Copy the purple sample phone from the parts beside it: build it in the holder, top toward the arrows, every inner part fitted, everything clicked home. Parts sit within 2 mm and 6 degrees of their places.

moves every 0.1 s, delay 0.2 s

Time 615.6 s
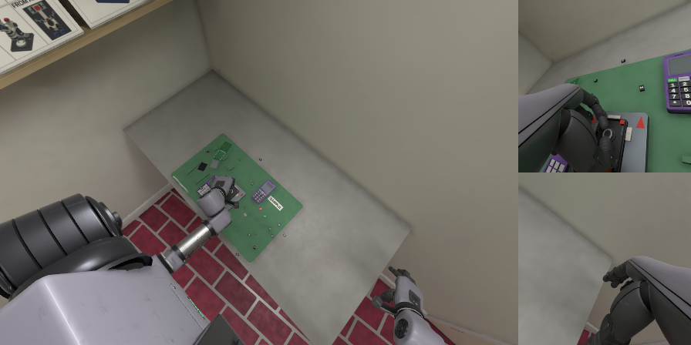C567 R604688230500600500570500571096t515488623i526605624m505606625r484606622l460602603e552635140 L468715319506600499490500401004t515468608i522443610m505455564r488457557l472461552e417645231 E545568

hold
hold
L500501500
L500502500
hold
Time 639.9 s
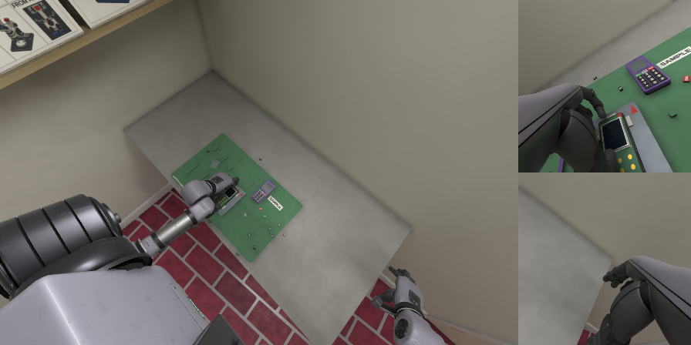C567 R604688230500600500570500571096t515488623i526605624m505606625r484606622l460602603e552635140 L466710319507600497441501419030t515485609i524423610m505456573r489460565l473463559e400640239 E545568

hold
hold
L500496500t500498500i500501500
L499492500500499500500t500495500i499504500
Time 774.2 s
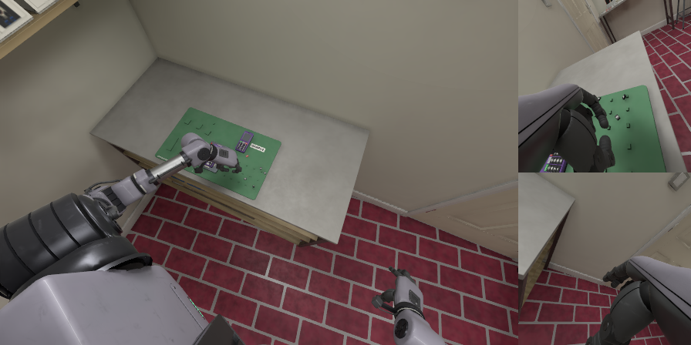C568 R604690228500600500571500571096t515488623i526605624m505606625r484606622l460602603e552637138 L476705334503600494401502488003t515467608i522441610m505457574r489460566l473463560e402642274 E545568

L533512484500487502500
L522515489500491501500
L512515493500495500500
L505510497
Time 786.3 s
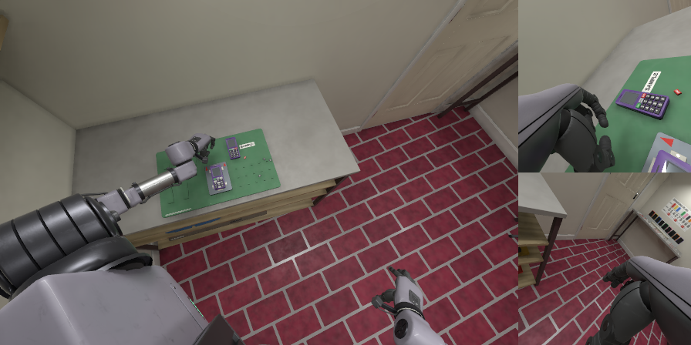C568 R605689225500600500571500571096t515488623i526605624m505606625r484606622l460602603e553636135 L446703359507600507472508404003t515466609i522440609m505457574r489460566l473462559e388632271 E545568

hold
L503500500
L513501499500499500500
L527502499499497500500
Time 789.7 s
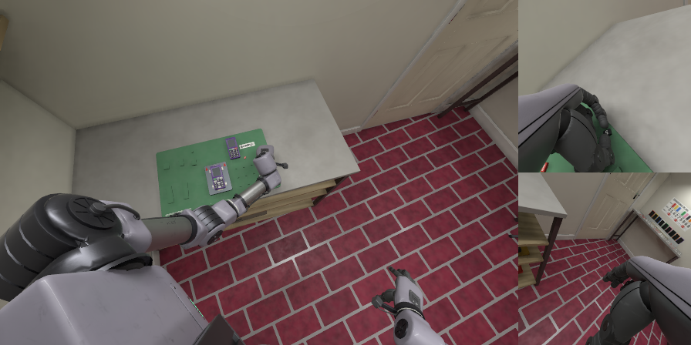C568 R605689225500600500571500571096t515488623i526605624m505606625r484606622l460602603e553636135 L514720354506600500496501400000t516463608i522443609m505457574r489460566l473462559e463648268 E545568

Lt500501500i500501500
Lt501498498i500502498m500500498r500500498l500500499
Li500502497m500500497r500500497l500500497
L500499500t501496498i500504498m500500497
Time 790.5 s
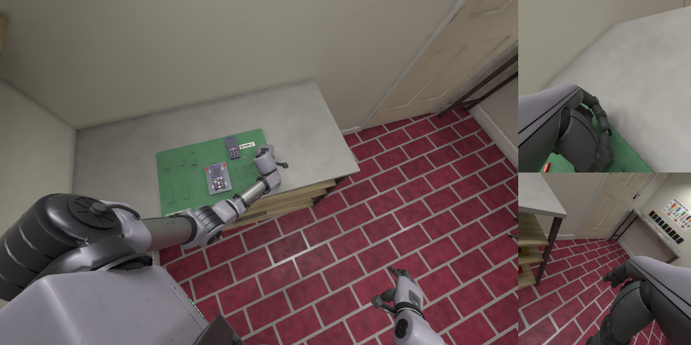C568 R605689225500600500571500571096t515488623i526605624m505606625r484606622l460602603e553636135 L514718354506600500496501400000t516463608i522445610m505457570r489460562l473462556e462648268 E545568

L483476492500521500500
L478481490499528500500m500500497r500499498l500499498
L476486488499533500500
L475488487500535500500
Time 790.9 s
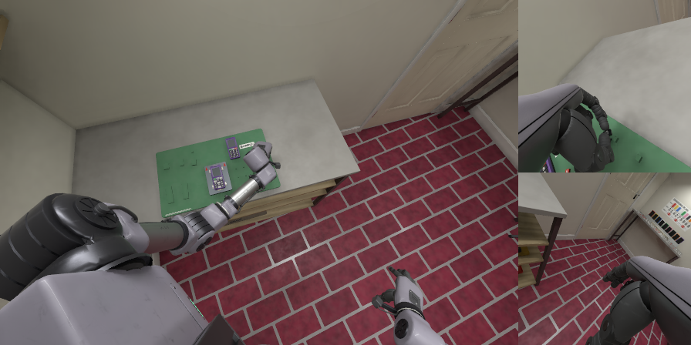C568 R605689225500600500571501571096t515488623i526605624m505606625r484606622l460602603e553636135 L508709351505600499468500405000t516463608i522445610m505457566r489460559l473462554e450651263 E545568

L475491487500535500500m500499499r500499499l500499499
L474493487500535500500
L474495487499535500500
L474496486499535500500
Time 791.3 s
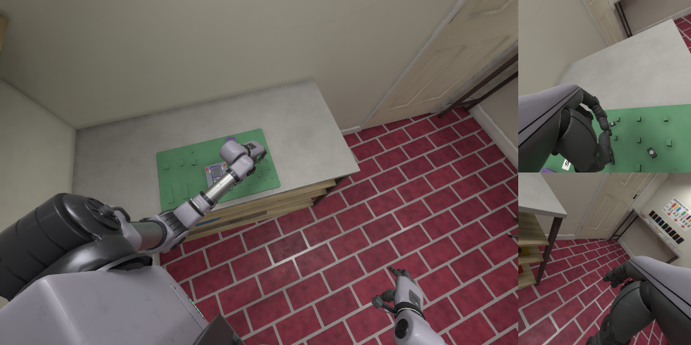C568 R605689225500600500571501571096t515488623i526605624m505606625r484606622l460602603e553636135 L498705346503600497426501433000t516462608i522445610m505456564r488458558l473461552e430651266 E545568

L474497487499535499500
L474499487499535500500
L474499488499535500500
L474500487499535500500
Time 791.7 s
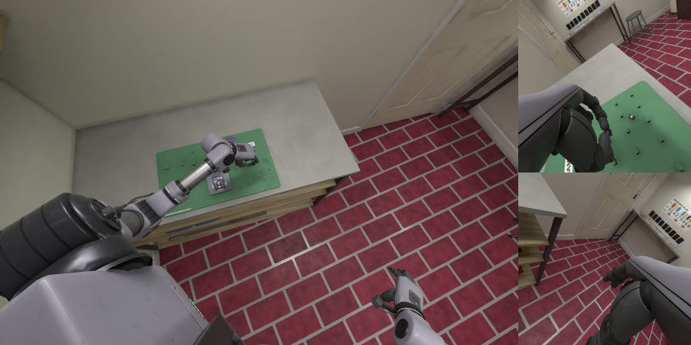C568 R605689225500600500571500571096t515488623i526605624m505606625r484606622l460602603e553636135 L487703340501600496402500478000t516463608i522445610m505456564r488458557l472461552e413644275 E545568

L473501487498535500500
L473502487498535500500
L474503488499535500500
L474504488499535501500
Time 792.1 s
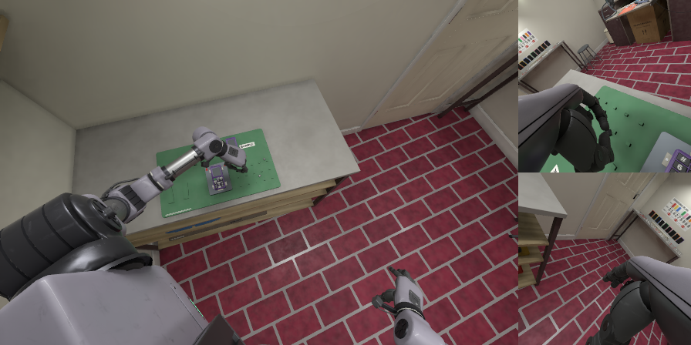C568 R605689225500600500571500571096t515488623i526605624m505606625r484606622l460602603e553636135 L476703334499600496404500529000t516463608i522445610m505456564r488458557l472461552e405638284 E545568

L474505487499534501500
L474506487499534501500
L476508488499531501500
L481509490499526501500
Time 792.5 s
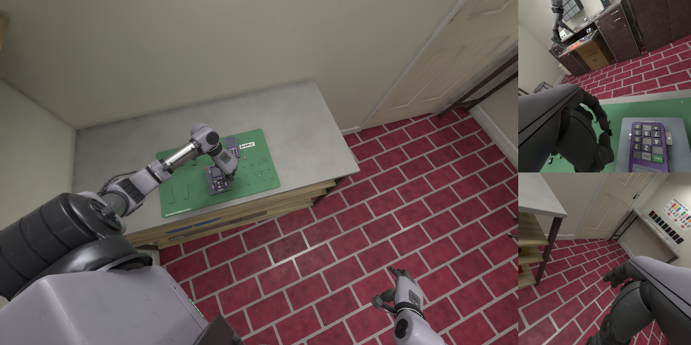C568 R605689225500600500571500571096t515488623i526605624m505606625r484606622l460602603e553636135 L466705329497600497427500568000t516463608i522445610m505456564r488458557l472461552e406637286 E545568

L485512492500520501500
L488515495500515501500
L493514497500508501500
L498511500
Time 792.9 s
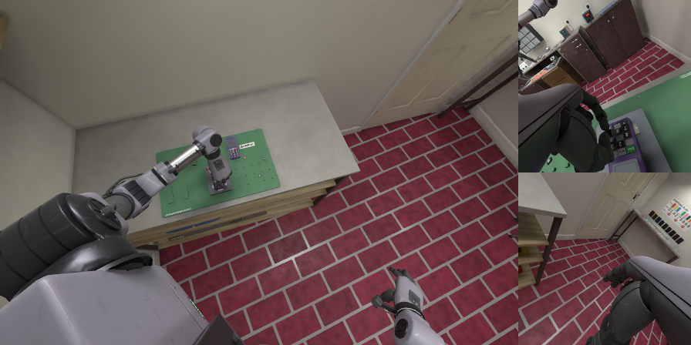C568 R605689225500600500571500571096t515488623i526605624m505606625r484606622l460602603e553636135 L458710324497600498457500590000t516463608i522445610m505456564r488458557l472461552e411640285 E545568

L500507500500500501500
hold
hold
hold
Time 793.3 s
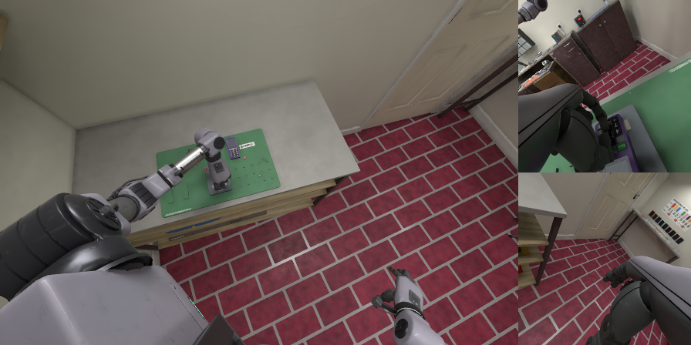C568 R605689225500600500571500571096t515488623i526605624m505606625r484606622l460602603e553636135 L458713324496600498459500591000t516463608i522445610m505456564r488458557l472461552e413641284 E545568

L500500501
hold
L500502500
L500503500
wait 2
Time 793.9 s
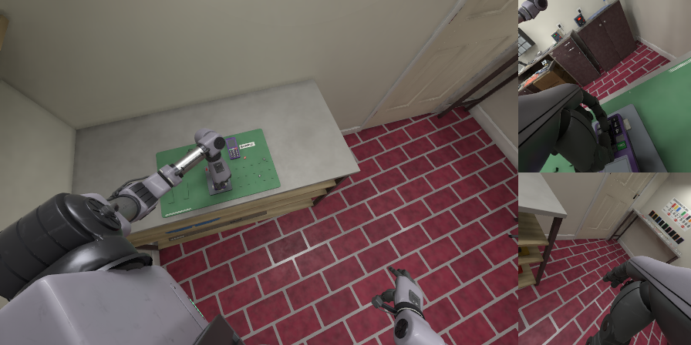C568 R605689225500600500571500571096t515488623i526605624m505606625r484606622l460602603e553636135 L457714324496600498459500591000t516463608i522445610m505456564r488458557l472461552e414642284 E545568

L500500500
hold
Lt500497499
Lt500499500i500501500
Lt500501500i500499500
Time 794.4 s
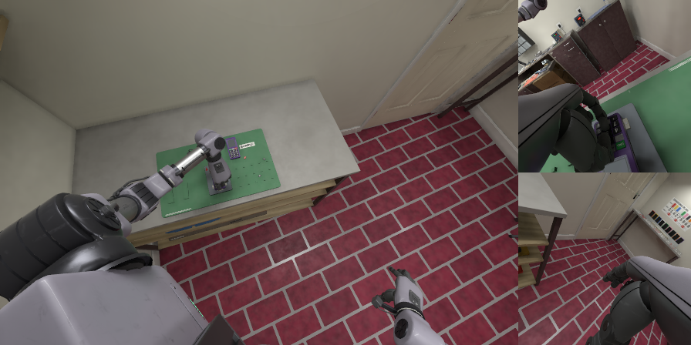C568 R605689225500600500571500571096t515488623i526605624m505606625r484606622l460602603e553636135 L458714325496600498459500591000t516463608i522445610m505456564r488458557l472461552e414642284 E545568

hold
Lt500502500i500498500
Lt500504500i500496500m500501504r500501503l500501503
Lt500503500m500500506r500501505l500501504
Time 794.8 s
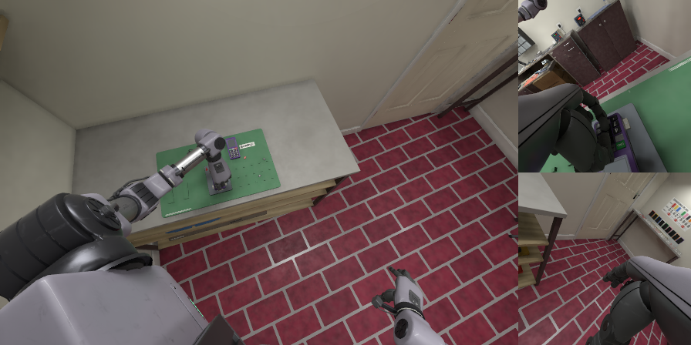C568 R605689225500600500571500571096t515488623i526605624m505606625r484606622l460602603e553636135 L458714325496600498459500591000t516463608i522444610m505456564r488458557l472461552e414642284 E545568

Lm500500506r500501506l500501505
Lm500500506r500501505l500501504
L500497500r500501504
L500494499499500500500l500500502
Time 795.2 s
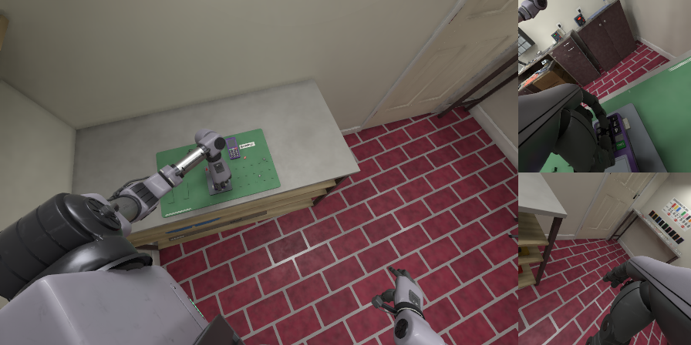C568 R605689225500600500571500571096t515488623i526605624m505606625r484606622l460602603e553636135 L458714325496600498459500591003t516466608i522441610m505456570r489459563l473462557e414642284 E545568

L501495494496500498500m500500501
L502499489493500497500l500500501
L501503491494500498500
L501506496
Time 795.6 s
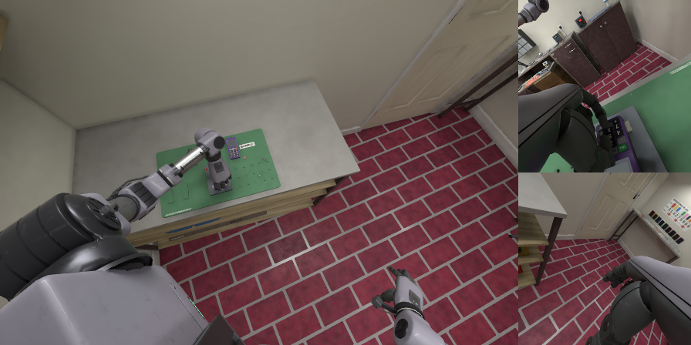C568 R605689225500600500571500571096t515488623i526605624m505606625r484606622l460602603e553636135 L458712323497600494459504591003t515467608i522440610m505456574r489460566l473462559e413641285 E545568

L500507499
L500508500
hold
hold
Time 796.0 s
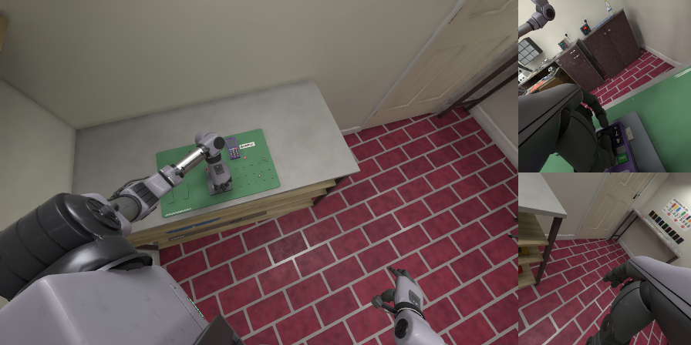C568 R605689225500600500571500571096t515488623i526605624m505606625r484606622l460602603e553636135 L458714321498600491459508591002t516466607i522440610m505456574r489460566l473462560e415642285 E545568

Lt499503503
L500504498
Lt499504504
L500503498
L500499498t498505505
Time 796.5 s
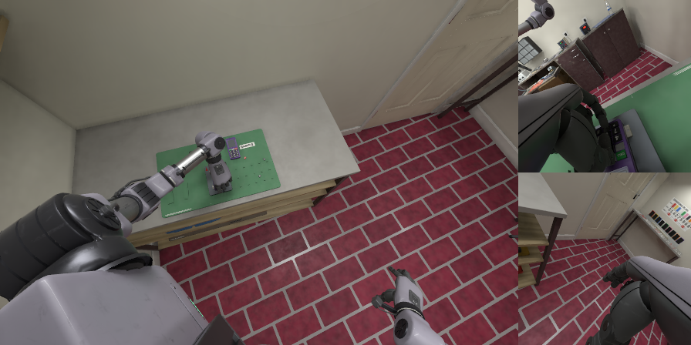C568 R605689225500600500571500571096t515488623i526605624m505606625r484606622l460602603e553636135 L458715321498600491459507591001t516465606i522440610m505456574r489460566l473462560e415642284 E545568

L501494498499499500500
L506487501500497500500
L514480505500495500500t500501501
L527479509501490500500t501498498
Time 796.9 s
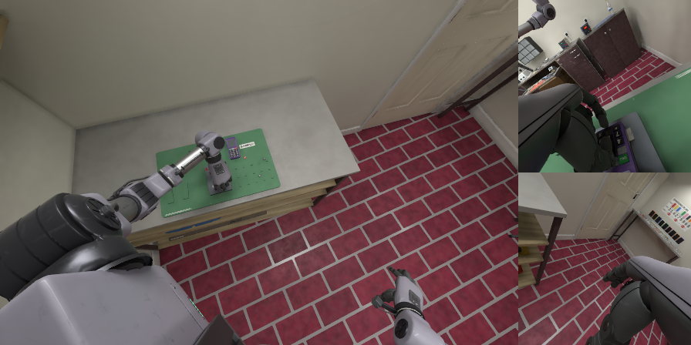C568 R605689225500600500571500571096t515488623i526605624m505606625r484606622l460602603e553636135 L459712321498600491457508590006t515469611i522440610m505456574r489460566l473462560e413641285 E545568

L539484512502485501500
L548489514502482501500
L552494515502481501500t500499499
L553499516502481502500
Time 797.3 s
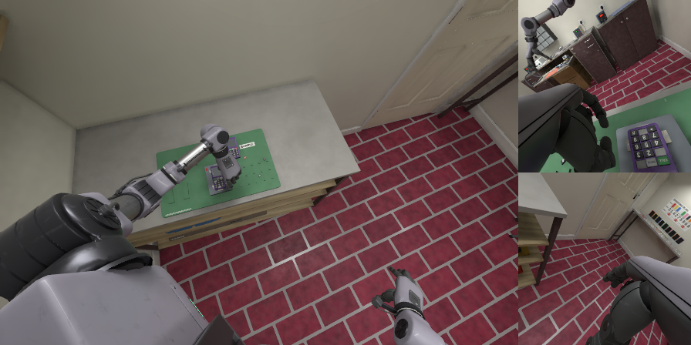C568 R605689225500600500571500571096t515488623i526605624m505606625r484606622l460602603e553636135 L472705325498600493444505582004t515467609i522440610m505456574r489460566l473462560e416641286 E545568

L552503515502481502500
L546507513502483501500
L538511511502486501500
L527515508502490501500
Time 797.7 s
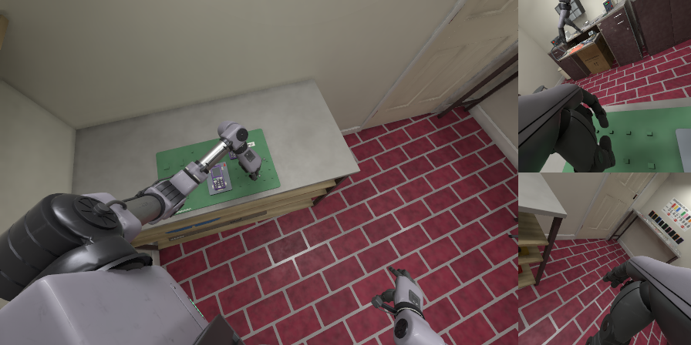C568 R605689225500600500571500571096t515488623i526605624m505606625r484606622l460602603e553636135 L496706332498600494421502562003t515467609i522440610m505456574r489460566l473462560e437645286 E545568

L516517505502494501500
L506513502501497500500
L502507501
L500503500
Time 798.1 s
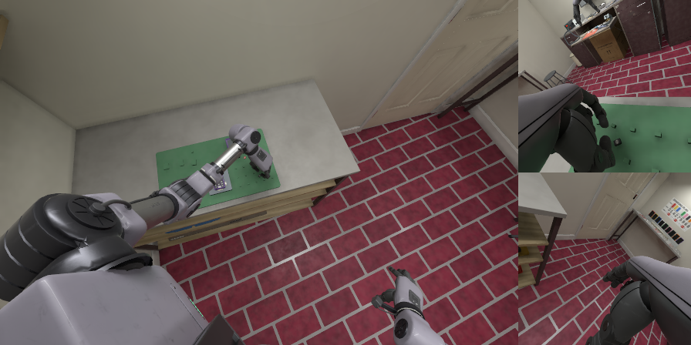C568 R605689225500600500571500571096t515488623i526605624m505606625r484606622l460602603e553636135 L504712334497600495415500553003t515467608i522440610m505456574r489460566l473462560e445645286 E545568

hold
hold
hold
L500509502500496500500
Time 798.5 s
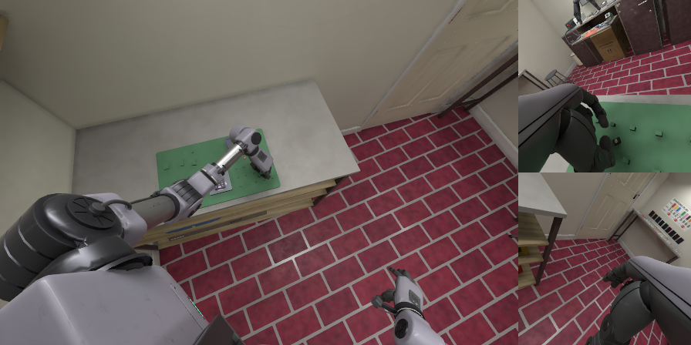C568 R605689225500600500571500571096t515488623i526605624m505606625r484606622l460602603e553636135 L504713334497600495415500553003t515467608i522440610m505456574r489460566l473462560e446645286 E545568

L500517502500493500500
L500517501
L500512500
L500506500
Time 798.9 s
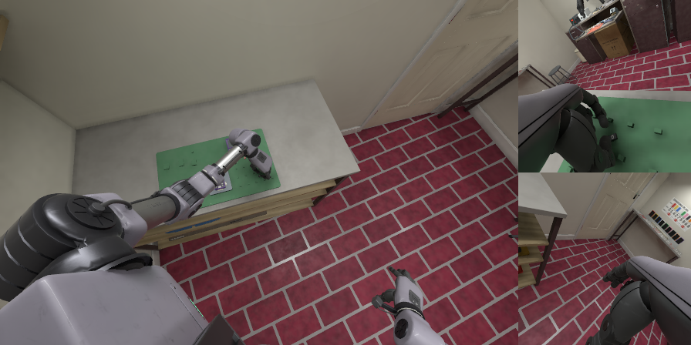C568 R605689225500600500571500571096t515488623i526605624m505606625r484606622l460602603e553636135 L504718335498600495412500547003t515467608i522440610m505456574r489460566l473462560e447645286 E545568

L500502500
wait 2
L500500500
hold
Lt500497500i500504500
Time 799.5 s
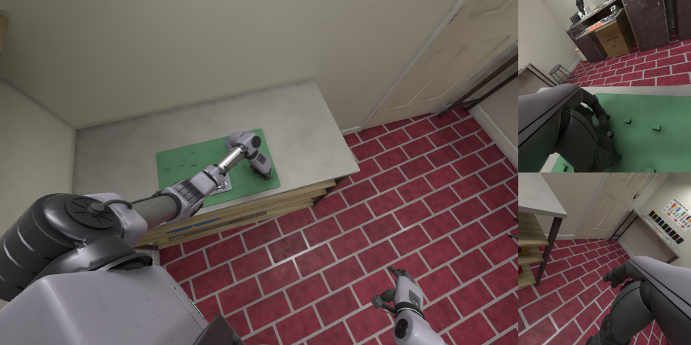C568 R605689225500600500571500571096t515488623i526605624m505606625r484606622l460602603e553636135 L504720335498600495412500548003t515467608i522440610m505456574r489460566l473462560e447645287 E545568

Lt500495500i499505500
Li499505500
Lt500496500i499505500
Lt500499500
Lt501499499i500503498
Lt501497497i500504496m500500497r500500497l500500497
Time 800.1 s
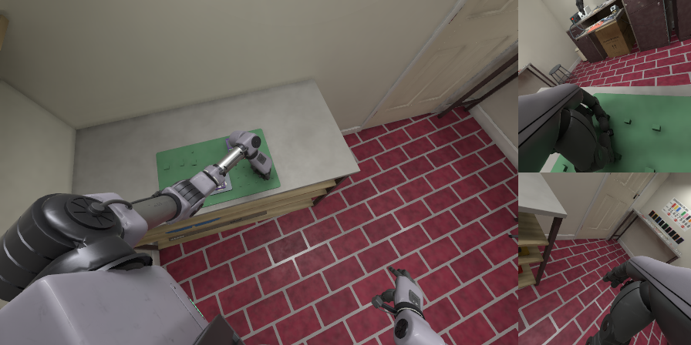C568 R605689225500600500571500571096t515488623i526605624m505606625r484606622l460602603e553636135 L504719335498600495412500548000t515463609i522445611m505456574r489460566l473462560e447645287 E545568

Lt501496497
L500498500t501494497i500505497m500500497r500500497
L500493500i500505498m500500497r500500497l500500498
L498486500500496500500t501494498m500500497r500500497l500500498
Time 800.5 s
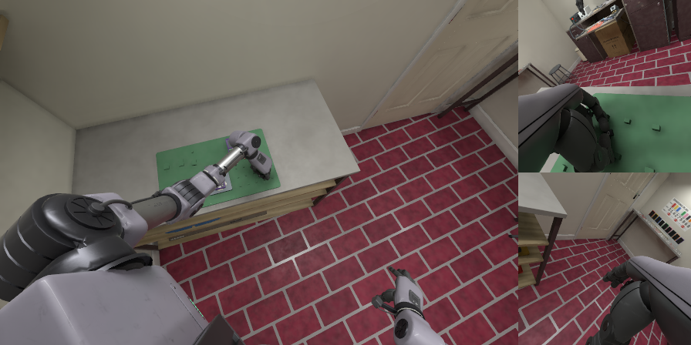C568 R605689225500600500571500571096t515488623i526605624m505606625r484606622l460602603e553636135 L504719335498600495412500548000t515464608i521446609m505456571r489460563l473462557e447645287 E545568

L494479498500491500500m500500497l500500498
L488476496500483500500t501495498m500500497r500499497l500500498
L482478494500475500500
L478483493500469500500m500500497l500499498
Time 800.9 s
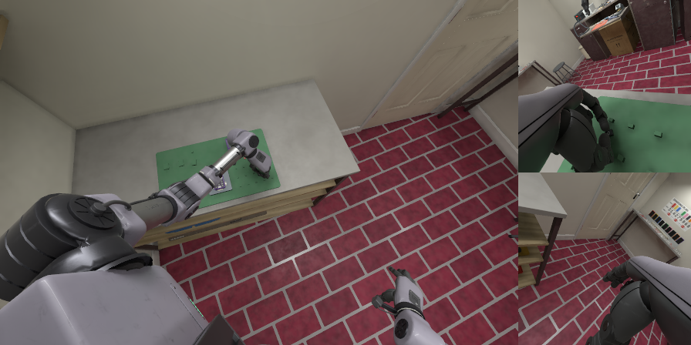C568 R605689225500600500571500571096t515488623i526605624m505606625r484606622l460602603e553636135 L502712335498600496408500539000t515463609i521446610m505456568r489460560l473462555e438647282 E545568

L476487492500465500500m500499498r500499499
L476491491500464500500
L476493491500464499500
L477495492500464499500r500499499l500499499
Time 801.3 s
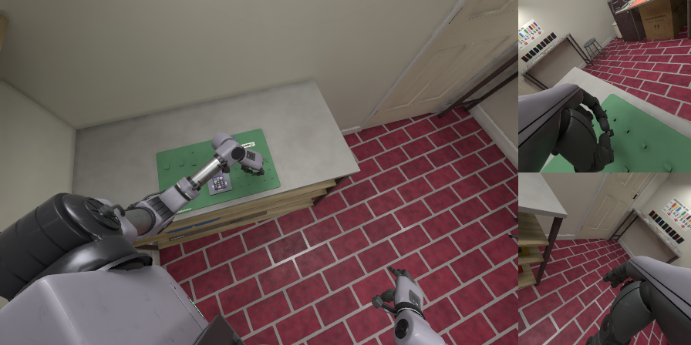C568 R605689225499600500571501571096t515488623i526605624m505606625r484606622l460602603e553636135 L495706332499600495400499501000t515463609i521446610m505456565r488459558l473462553e423648274 E545568

L476496492500464500500
L476498492501464500500
L476499492501465500500
L476500492501464500500
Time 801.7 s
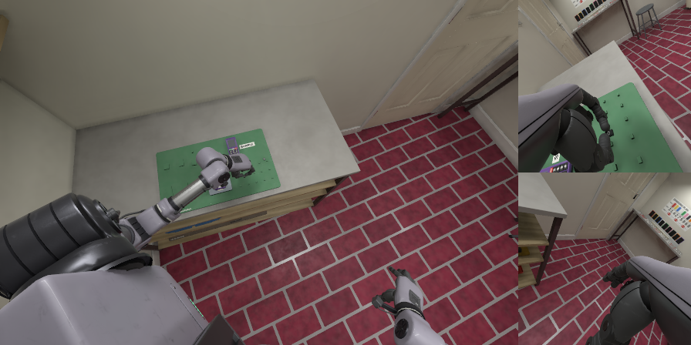C568 R605689225500600500571501571096t515488623i526605624m505606625r484606622l460602603e553636135 L483703328503600495417500444000t515463609i521446610m505455564r488458557l472461552e409646254 E545568

L476501492500464501500
L477502491500465501500
L477503491501465501500
L476505491501464501500
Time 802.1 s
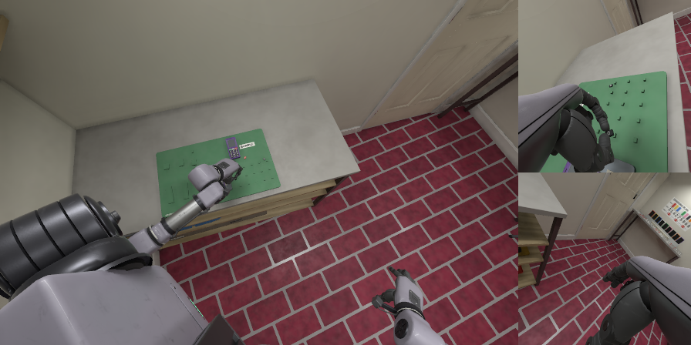C568 R605689225500600500571500571096t515488623i526605624m505606625r484606622l460602603e553636135 L473703325505600497456499410000t515463609i521446610m505455564r488458557l472461552e409646240 E545568

L476506492500464501500
L477507493500466501500
L480508493500470501500
L483511493500475501500
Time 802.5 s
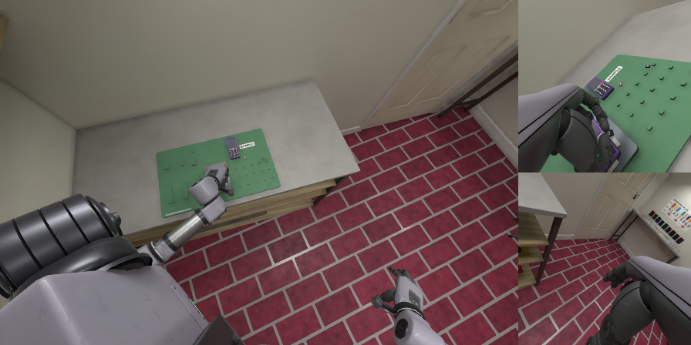C568 R605689225500600500571500571096t515488623i526605624m505606625r484606622l460602603e553636135 L463704322506600500506500400000t515463609i521446610m505455564r488458557l472461552e413645232 E545568

L488514495500481501500
L493515498500488501500
L497513499
L499509500
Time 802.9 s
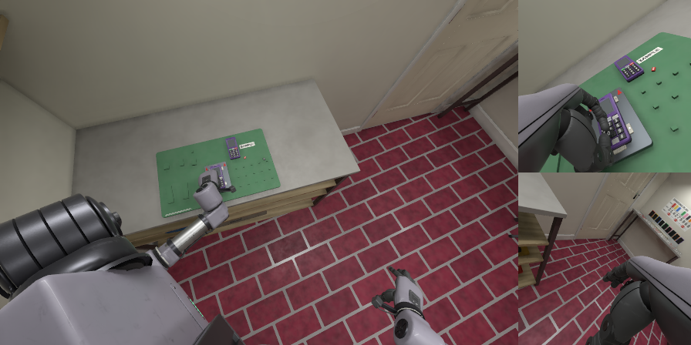C568 R605689225500600500571500571096t515488623i526605624m505606625r484606622l460602603e553636135 L456709319505600502539500408000t515463609i521446610m505455564r488458557l472461552e416646231 E545568

hold
L500501500
hold
hold
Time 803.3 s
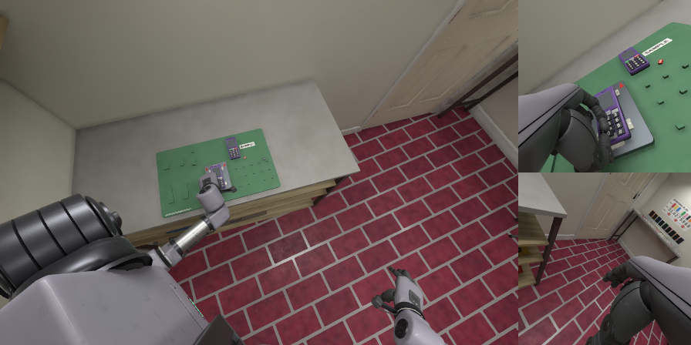C568 R605689225500600500571500571096t515488623i526605624m505606625r484606622l460602603e553636135 L456712319505600502541500409000t515463609i521446610m505455564r488458557l472461552e416646231 E545568

L500502500
L501504500500499500500
L501504500
L500504500
hold
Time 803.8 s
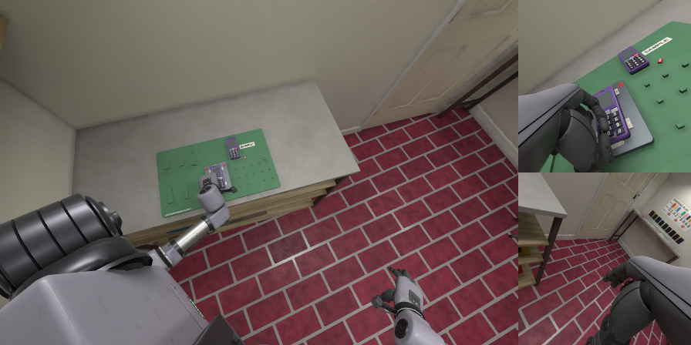C568 R605689225500600500571500571096t515488623i526605624m505606625r484606622l460602603e553636135 L456713319505600502541500409000t515463609i521446610m505455564r488458557l472461552e417647231 E545568

hold
hold
Lt501497499i500503499
Lt500501500i500501500
